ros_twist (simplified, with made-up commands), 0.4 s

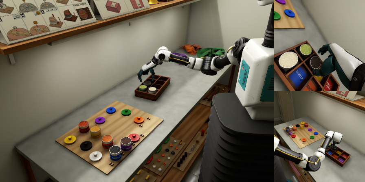R 507 -531 90, 0 0 -100, 100 3 0, 66, tips 15 6 125, 24 87 125, 6 89 125, -10 41 65, -22 40 58. Base. Camera 429 857 792, 9 -86 -50, -99 -10 -1

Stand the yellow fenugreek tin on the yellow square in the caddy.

twist: {linear: {x: 0.074, y: 0.182, z: 0.063}, angular: {x: -0.02, y: -0.02, z: 0.10}}
gripper: {position: 0.066}
thumb: {thumb_x: 0.000, thumb_y: 0.000, thumb_z: 0.000}
index: {index_x: 0.000, index_y: 0.000, index_z: 0.000}
middle: {middle_x: 0.000, middle_y: 0.000, middle_z: 0.000}
ring: {ring_x: 0.000, ring_y: -0.002, ring_z: 0.002}
little: {little_x: 0.000, little_y: 0.000, little_z: 0.000}
cmd_vel: {linear: {x: 0.000, y: 0.000}, angular: {z: 0.000}}
